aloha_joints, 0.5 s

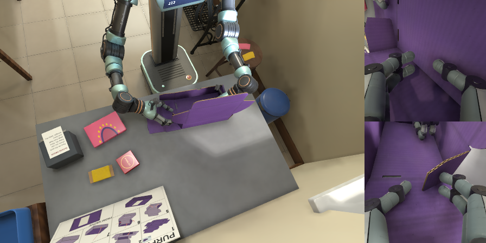R joints 22 33 82 88 -80 8, 594 -268 31, 37 79 -48, 93 -29 24, 43, tips 0 -31 145, 12 30 147, -12 29 147. L joints 53 -18 47 33 -87 -72, 647 -103 29, 4 -71 -70, -2 70 -72, 27, tips 0 21 144, 12 -24 146, -12 -24 146. Torso joints 547. Base. Camera 881 -438 895, -26 23 -94, 40 91 11
[0.929, -0.313, 0.819, 0.575, -1.518, -1.253, 0.22, 0.000, 0.021, 0.144, 0.012, -0.024, 0.146, -0.012, -0.024, 0.146, 0.390, 0.580, 1.439, 1.537, -1.402, 0.148, 0.34, 0.000, -0.031, 0.145, 0.012, 0.030, 0.147, -0.012, 0.029, 0.147, 0.547, 0.000, 0.000, 0.000]

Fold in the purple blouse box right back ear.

[0.918, -0.294, 0.769, 0.621, -1.481, -1.290, 0.47, 0.000, 0.052, 0.149, 0.012, -0.024, 0.146, -0.012, -0.024, 0.146, 0.343, 0.488, 1.611, 1.346, -1.330, 0.495, 0.33, 0.000, -0.031, 0.145, 0.012, 0.027, 0.146, -0.012, 0.029, 0.147, 0.546, 0.000, 0.000, 0.000]
